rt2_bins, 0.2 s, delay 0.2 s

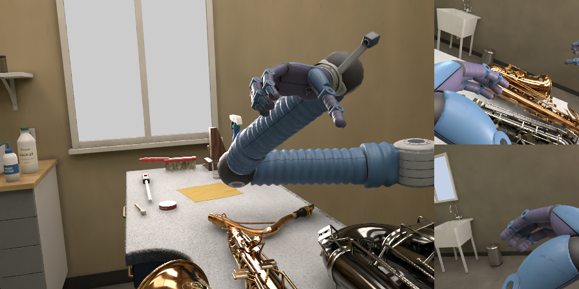R 715 -353 373, 82 35 -46, 53 -78 35, 90, tips 15 -12 143, 23 93 142, 6 93 142, -10 94 137. L 540 4 347, -10 -87 -49, -99 14 -4, 116, tips 15 27 139, 23 -111 142, 6 -111 142, -11 -111 137. Camera 1252 -172 415, -84 -52 -16, -52 85 -5

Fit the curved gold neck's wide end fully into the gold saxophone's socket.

0 114 113 111 95 122 132 116 128 128 127 128 123 128 128 123 128 128 123 128 128 128 128 128 128 128 0 128 128 128 128 128 128 128 128 128 128 128 128
